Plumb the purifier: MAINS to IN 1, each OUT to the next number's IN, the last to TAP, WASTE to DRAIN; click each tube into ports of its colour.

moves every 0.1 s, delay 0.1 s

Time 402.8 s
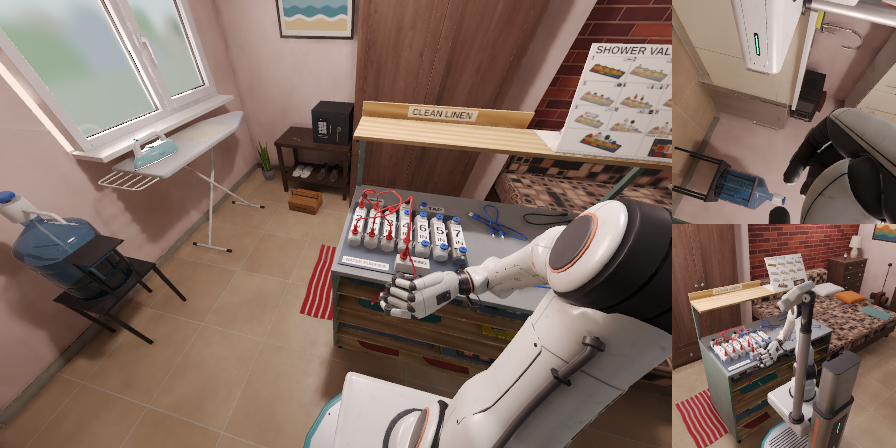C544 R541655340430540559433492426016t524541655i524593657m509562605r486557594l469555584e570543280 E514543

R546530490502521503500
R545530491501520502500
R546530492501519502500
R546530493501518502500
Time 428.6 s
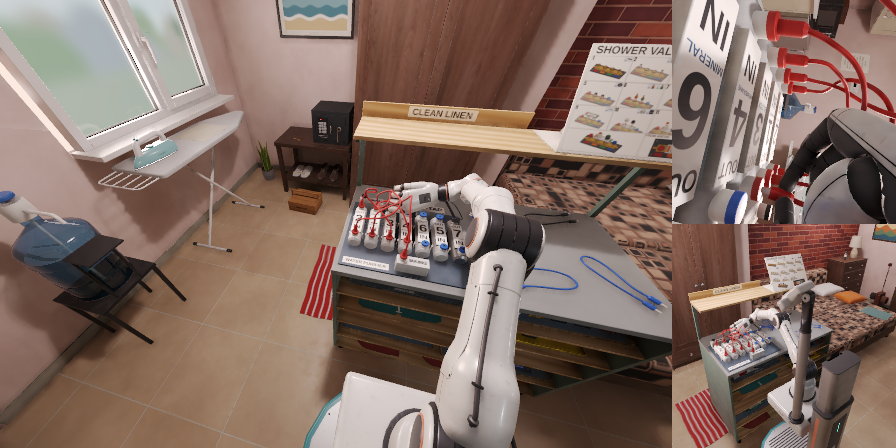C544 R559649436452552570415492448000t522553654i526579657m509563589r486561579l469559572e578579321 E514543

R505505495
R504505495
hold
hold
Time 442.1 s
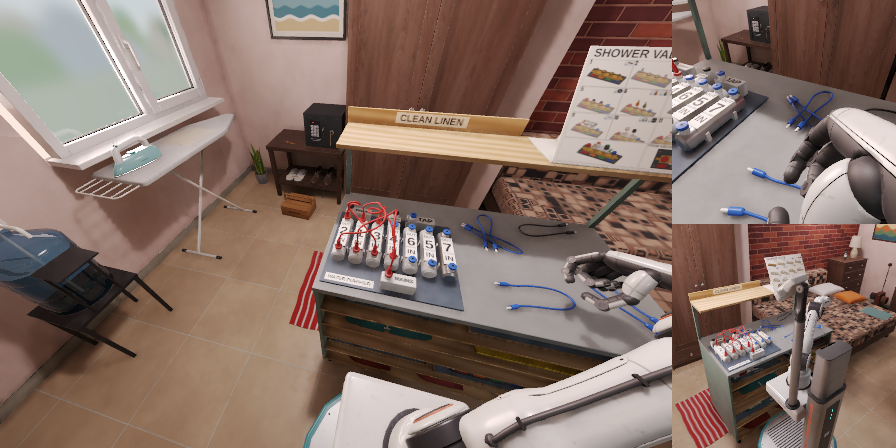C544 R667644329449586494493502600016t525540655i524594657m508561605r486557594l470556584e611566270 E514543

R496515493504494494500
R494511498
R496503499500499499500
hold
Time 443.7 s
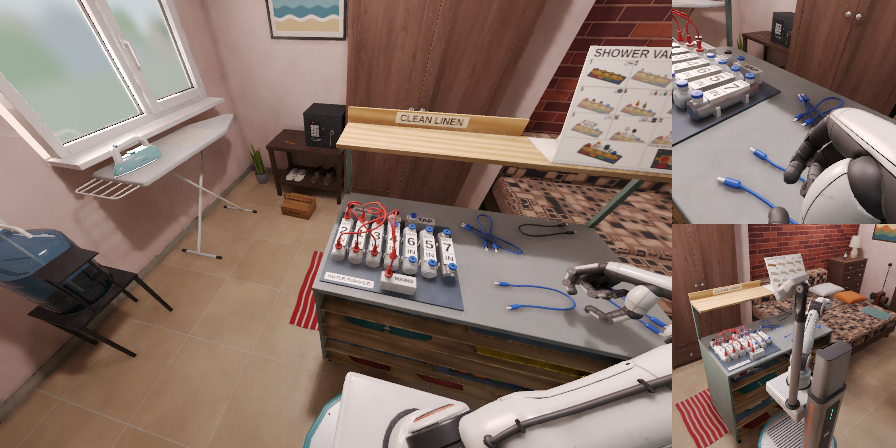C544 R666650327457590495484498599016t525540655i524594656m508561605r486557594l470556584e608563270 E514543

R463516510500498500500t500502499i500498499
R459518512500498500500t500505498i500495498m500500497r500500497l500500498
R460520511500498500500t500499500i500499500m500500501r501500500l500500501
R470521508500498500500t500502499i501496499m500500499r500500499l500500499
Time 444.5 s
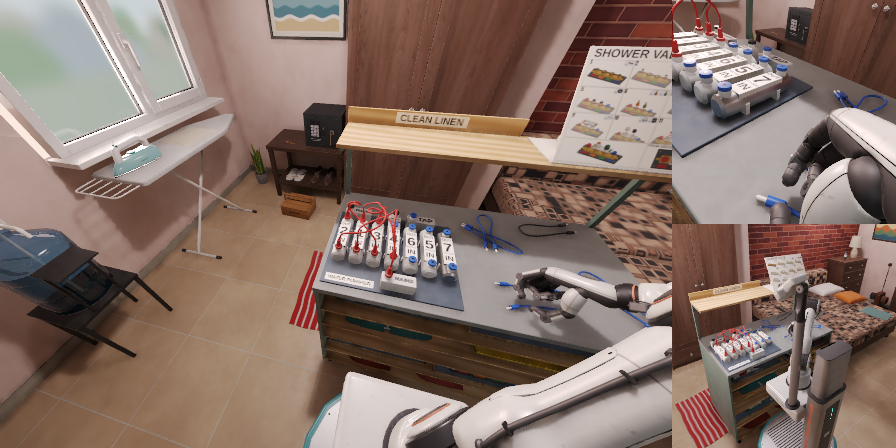C544 R644666333457590492480499598010t525544654i525590656m509561604r486557593l470556584e601557273 E514543

hold
hold
hold
hold
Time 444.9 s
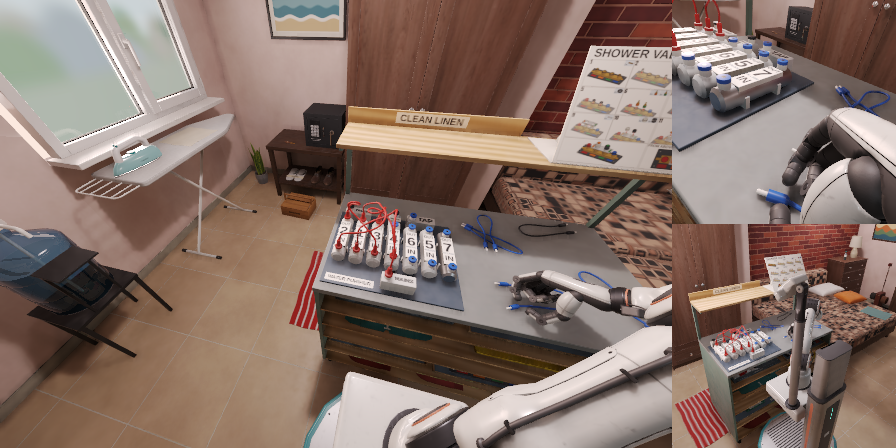C544 R644669333456590493480498598011t525543654i525590656m509561605r486557593l470556584e602558273 E514543

R497503502500499500500
R494506505
R494508505
R497506502
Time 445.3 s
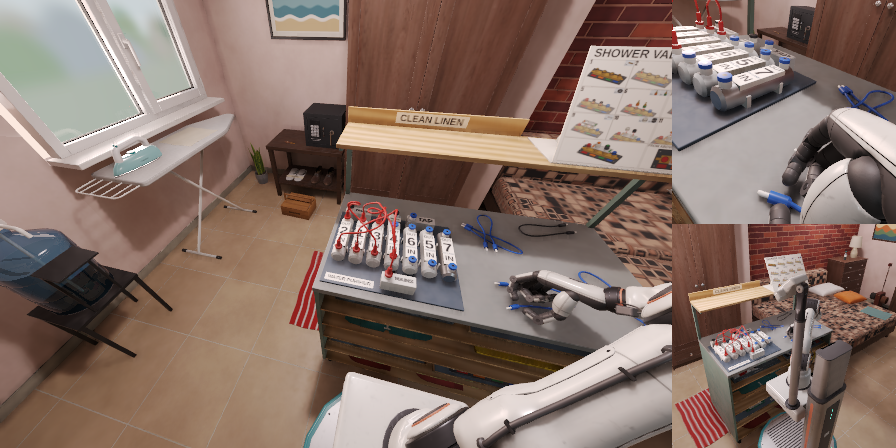C544 R643671334456590492479498598011t525543654i525590656m509561605r486557594l470556584e602559274 E514543

R499504500
hold
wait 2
R499500499
R499502499
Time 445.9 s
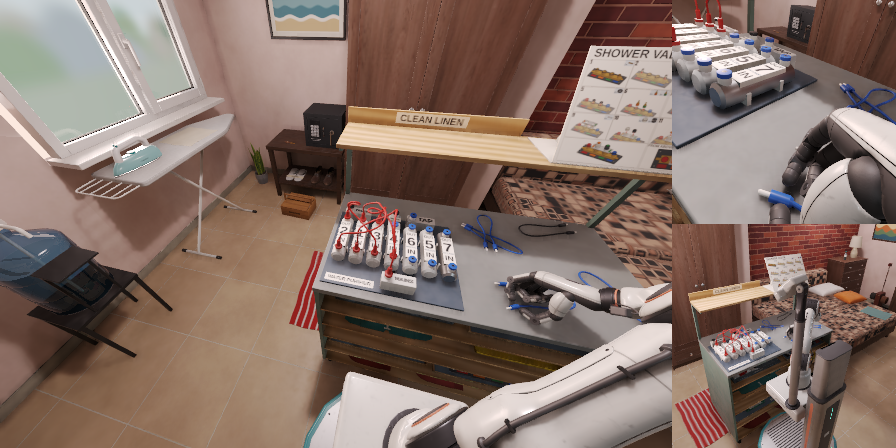C544 R642672335456590492480498598011t525543654i525590656m509561605r486557594l470556584e603559275 E514543

R499504500
R499505500
R499504500
R499503499500500499500
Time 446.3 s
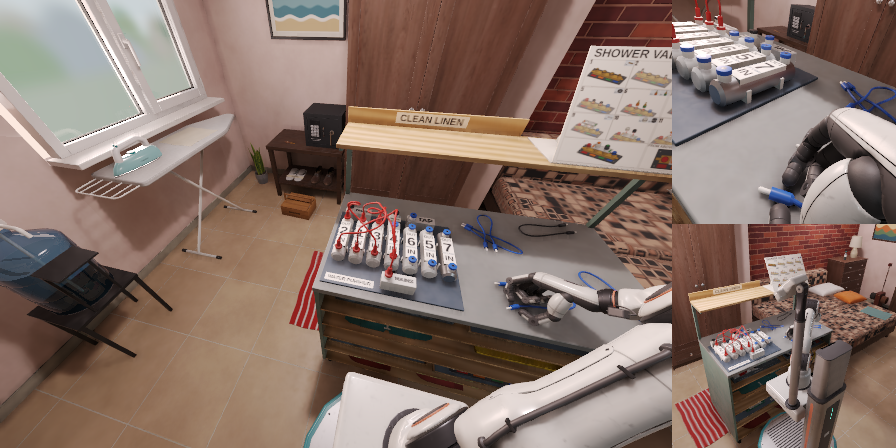C544 R642674335456590492480498598011t525543654i525590656m509561605r486557594l470556584e604560275 E514543

R499503499
R499499500500500500500t499500501
Ri499499500
hold
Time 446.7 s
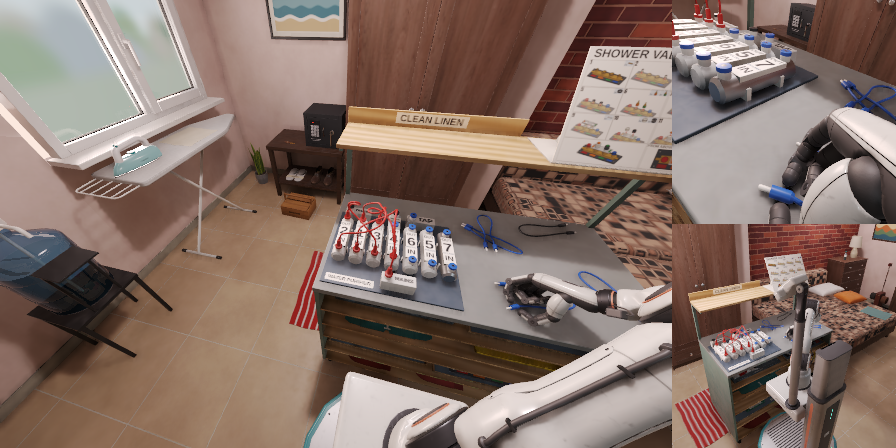C544 R642675335457590492480499598011t525544654i525590656m509561605r486557594l470556584e604560275 E514543

hold
Rt499500500
hold
R499500499t499502500i500498500
Rt500505500i501495500
hold
Ri501495500
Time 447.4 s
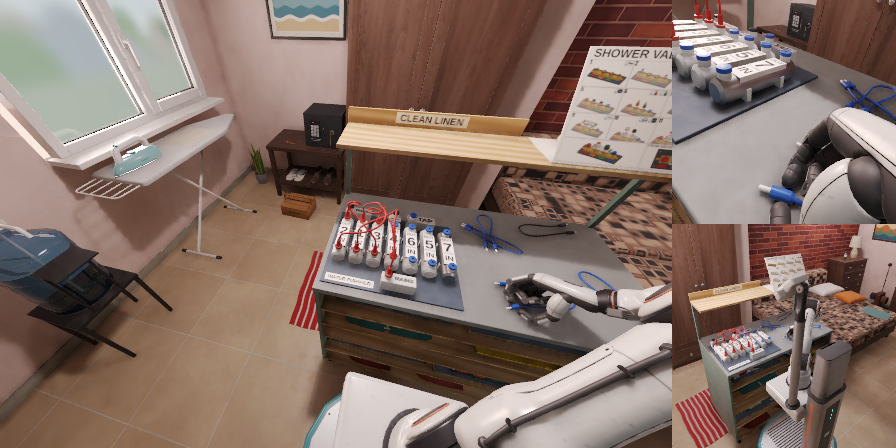C544 R642675334457590492480499598006t525546655i525587657m509561605r486557594l470556584e604560275 E514543

Rt499502500i500495500
Rt499502500i500495500
Rt499503500i500495500
Rt500503500i501495500
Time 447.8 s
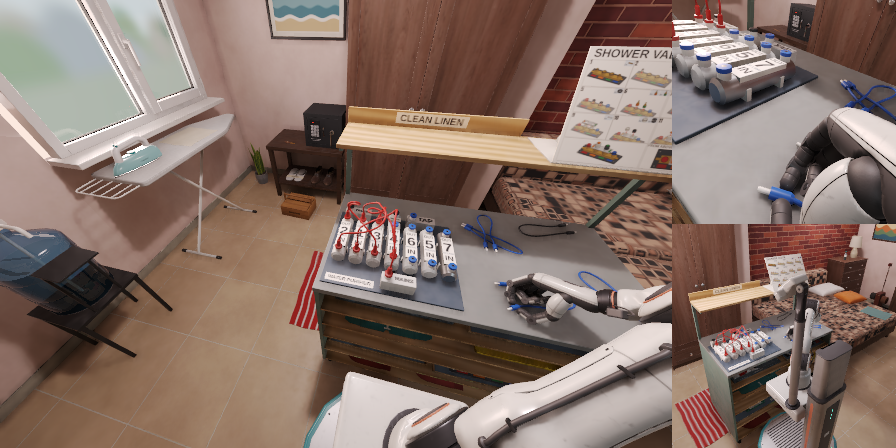C544 R642675334457590492480499598001t525549654i526582657m509561605r486557594l470556584e604560275 E514543

Rt500500499i500498498
R499501500t500504497i501495496m500500497r500500497l500500498
R499502500t500508496i501492495m500500495r500500496l500500496
Rt500507497i501494497r500500496l501500496
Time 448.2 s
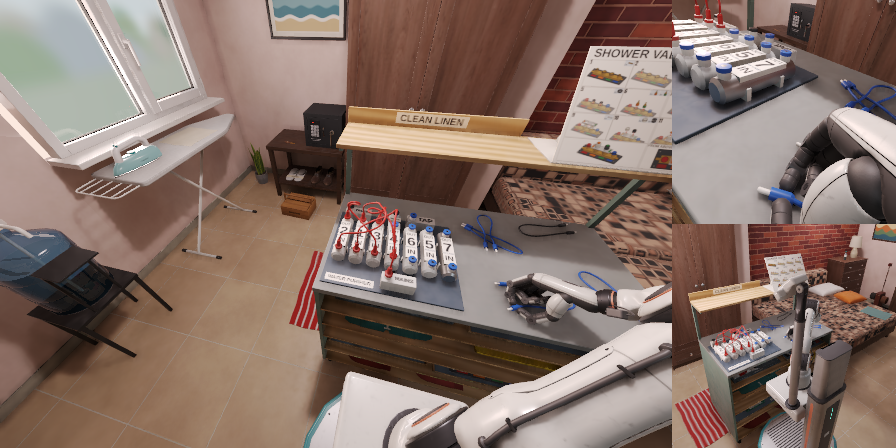C544 R642675335457590492480499598000t525550653i526580656m509562603r486557592l470556583e604560275 E514543

R499501499t500507497i501494497m500500495r500500496l501501496
R499502499t500508497i501493497m500500496r500500496l501501497
Rt500509497m500500496r500501496l501501497
Ri501491496m500500496r500501496l500501497
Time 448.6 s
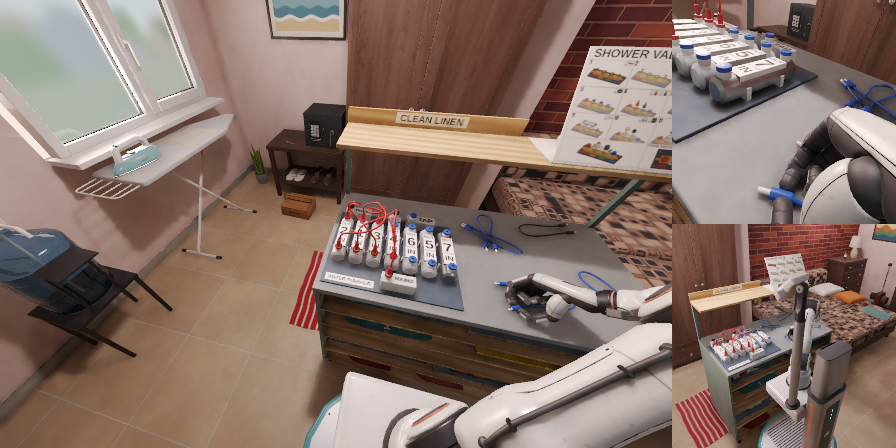C544 R643675334457590492480499598000t525551653i526579656m509562596r486557586l470557578e604560275 E514543

R499502500m500500496r500501496l500501497
Rm500500496r499501496l500501497
Rm500501496r499501497l500501497
hold
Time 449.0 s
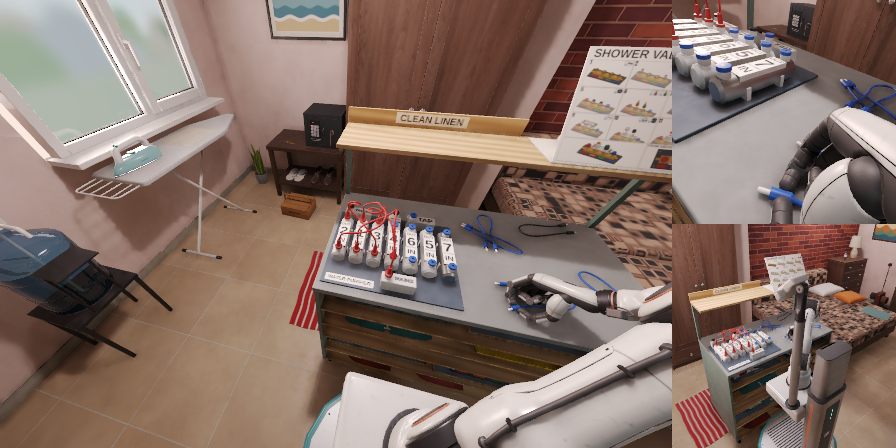C544 R643675335457590492480499598000t525550653i526579656m509562591r486558581l469559574e604560275 E514543

Rt500509497m500502498r500502498
R499499500t501511496i502490495
R500493500t502519492i504483490m500501501r500502500
R500487500t503524488i505478486m500500501
R501476500499503498500t502520490i504481489m500500499r499501499
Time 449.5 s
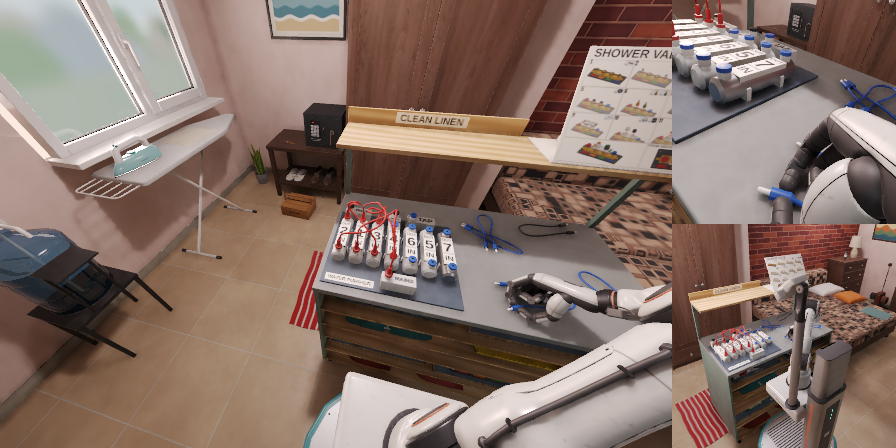C544 R643674334457590492480499598000t525551653i526579656m509564590r486560580l469559573e603560275 E514543

R501468500497507497500t501517492i503484492m500501497r499501497l500501498
R501462500495513494500t501513494i502488494m500501497
R500461499492518492500t502515493i503486493m500500499r500501499l500501499
R499460499491522490500t502518491i503483491
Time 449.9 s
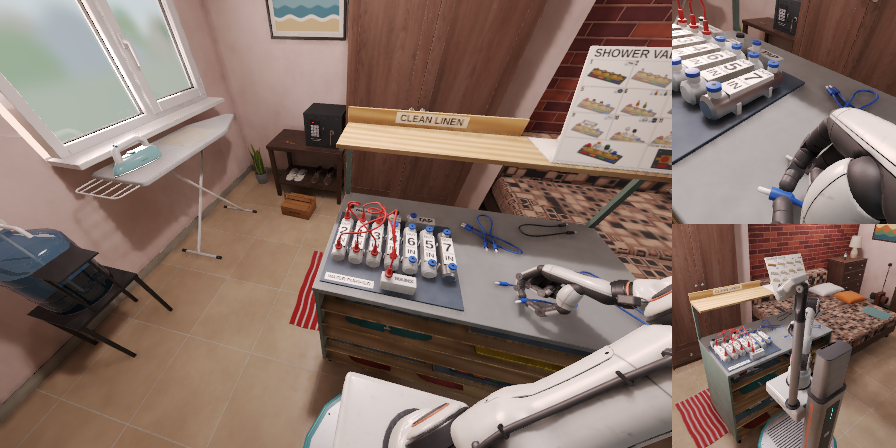C544 R644662335460591493490504599000t524551654i526579656m509565587r485561578l469560571e595552272 E514543

R498464499490523490500t503520489i504481489m500500501l501500501
R498466499490523490500t503523487i501479487m500500501
R498469499489523489500t505526485i498479486l501499501
R498470499489523489500t506525486
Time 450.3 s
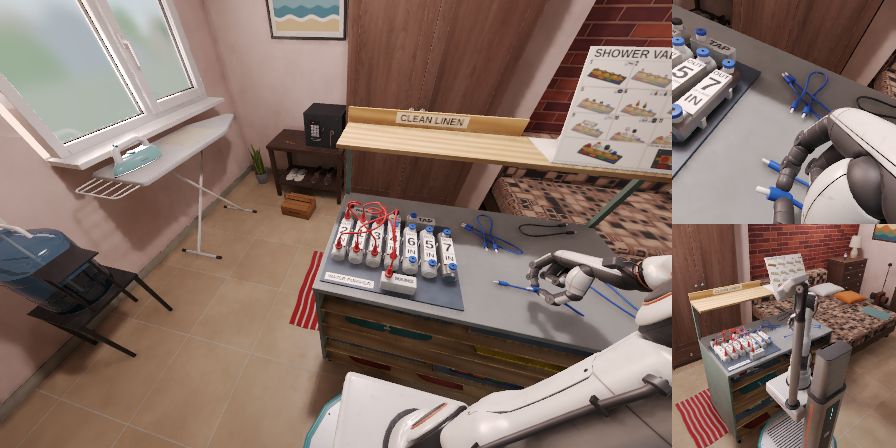C544 R645645334472596490530518594000t523552654i527578656m509564588r486561579l469560572e570539263 E514543

R498471500490522489500
R498473500490522490500
R498474500490522490500
R498474500489522490500
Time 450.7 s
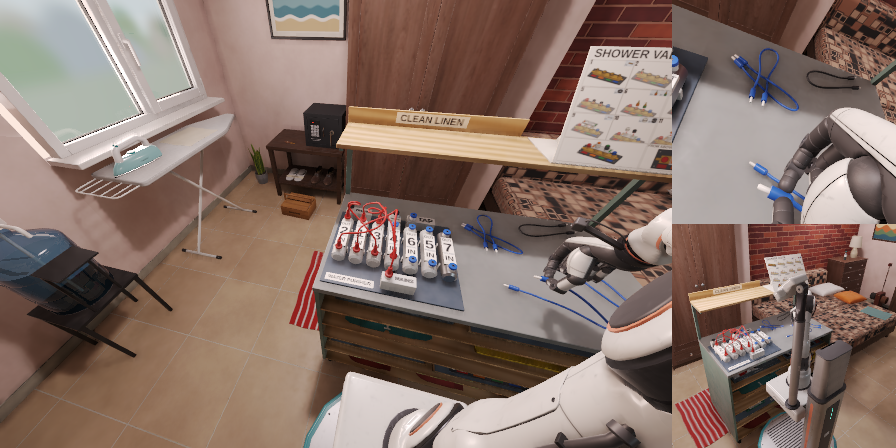C544 R645635334481597485559524577000t524552654i527578656m509564588r486561579l469559572e559537259 E514543

R498473500489522490500
R499472500488523489500
R499472500488523489500
R499472500488524490500
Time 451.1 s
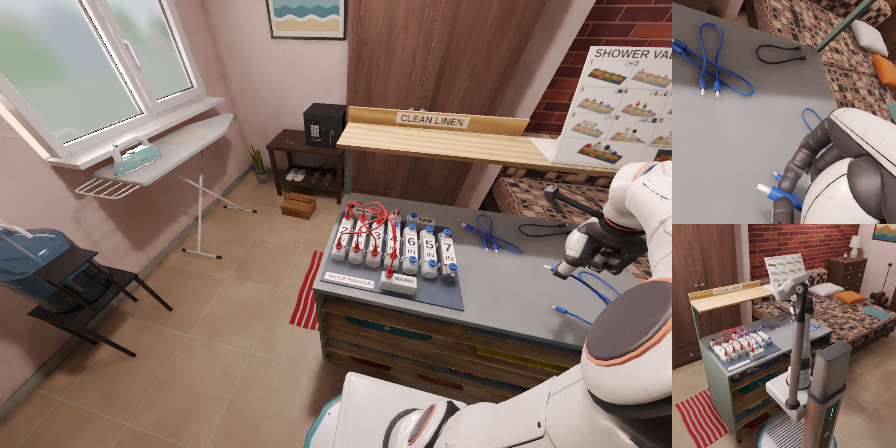C544 R645623333489596476584522549000t524552654i527578656m509564588r486561579l469559572e553536257 E514543

R499472500488523490500
R499471500487523490500
R499470500487524490500
R499468500488523491500
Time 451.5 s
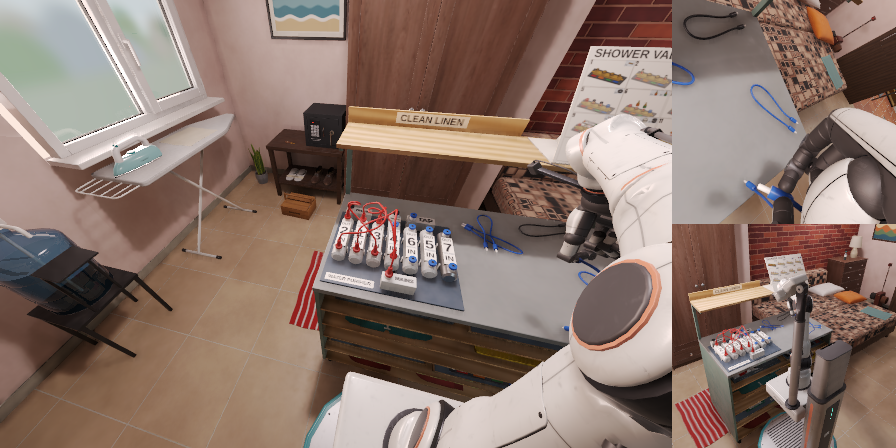C544 R645609332494593463599510509000t524552654i527578656m509564588r486561579l469559572e557537265 E514543

R498465500488522492500
R496467500489520493500
R495473500491516495500
R496483500493510498500
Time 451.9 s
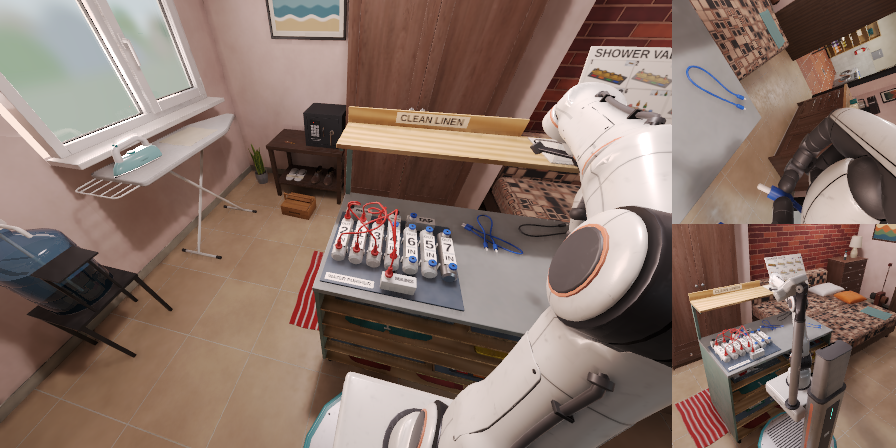C544 R644594332494588454597495478000t524552654i527578656m509564588r486561579l469559572e562541276 E514543

R498494500496504500500
hold
R499500499
hold
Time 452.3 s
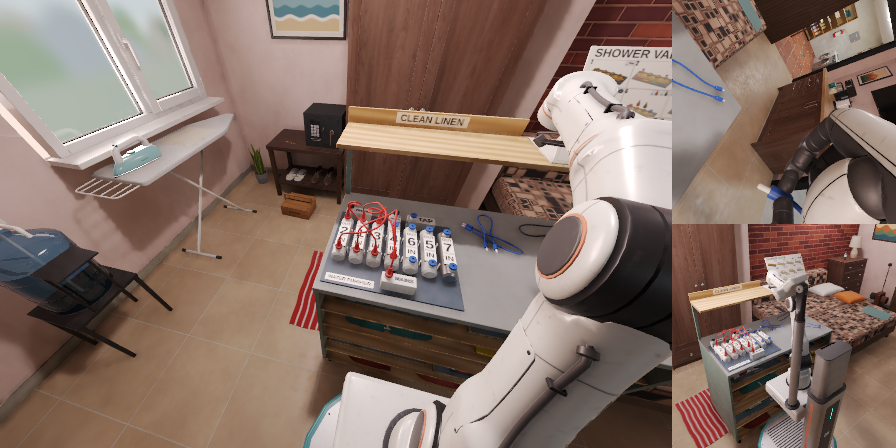C544 R643591332492587450596493472000t524552654i527578656m509564588r486561579l469559572e563542279 E514543

hold
hold
Rt506525486
hold
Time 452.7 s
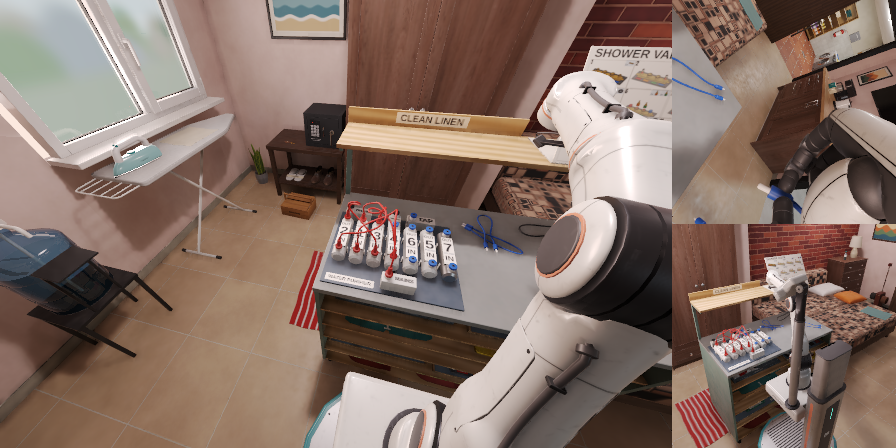C544 R643591332492586450596493472000t524552654i527578656m509564588r486561579l469559572e563542279 E514543

hold
hold
hold
hold
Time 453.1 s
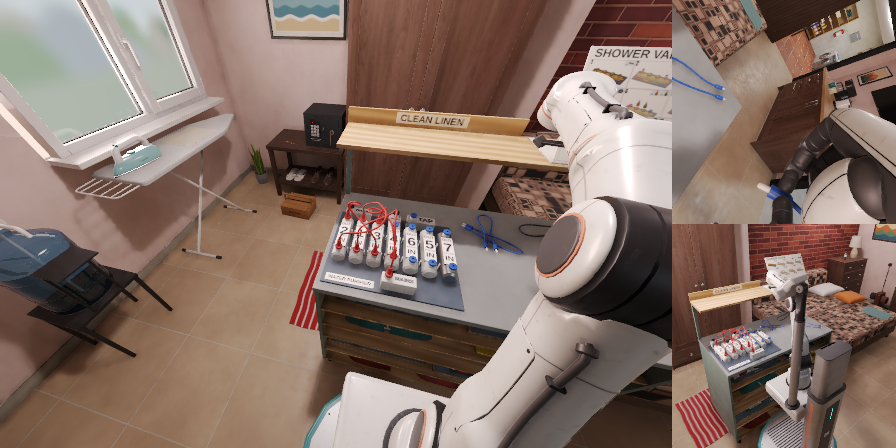C544 R643591332492586450596493472000t525552654i527578656m509564588r486561579l469559572e563542279 E514543

hold
hold
hold
hold
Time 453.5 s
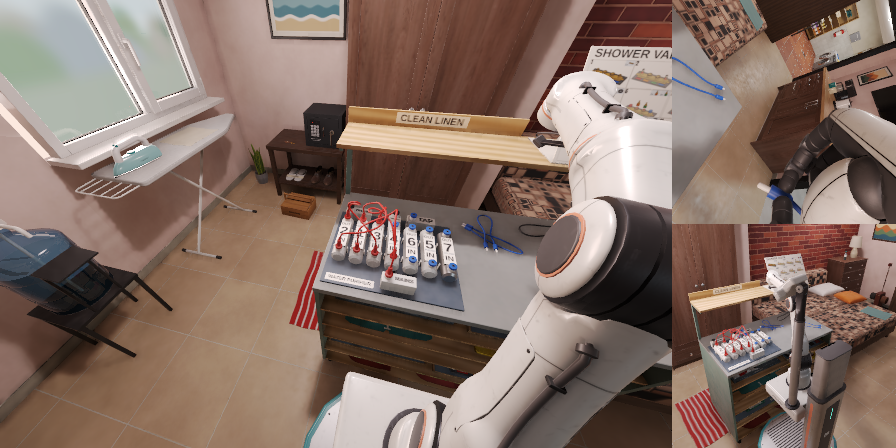C544 R643591332492586450596493472000t525552654i527578656m509564588r486561579l469559572e563542279 E514543

hold
hold
hold
hold
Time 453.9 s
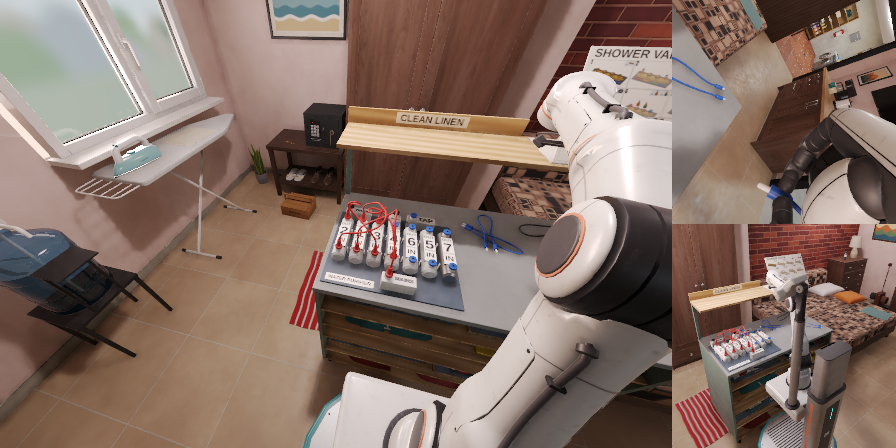C544 R643591332492586450596493472000t525552654i527578656m509564588r486561579l469559572e563542279 E514543

hold
hold
hold
hold
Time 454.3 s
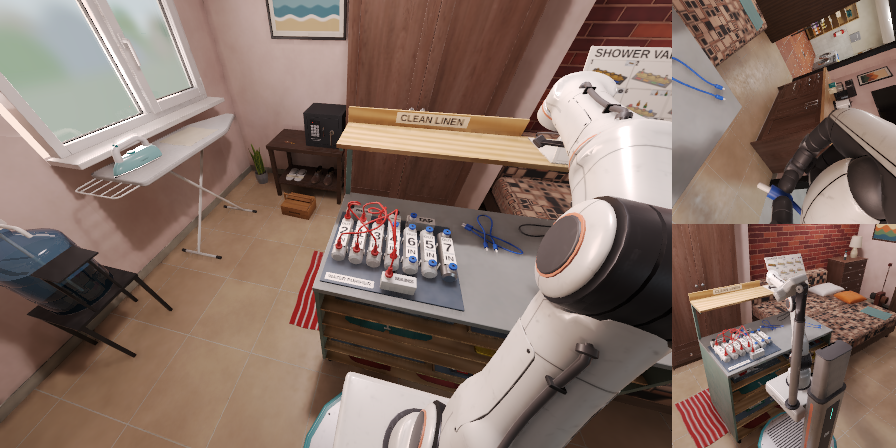C544 R643591332492586450596493472000t525552654i527578656m509564588r486561579l469559572e563542279 E514543

hold
hold
hold
R494501492501501500500
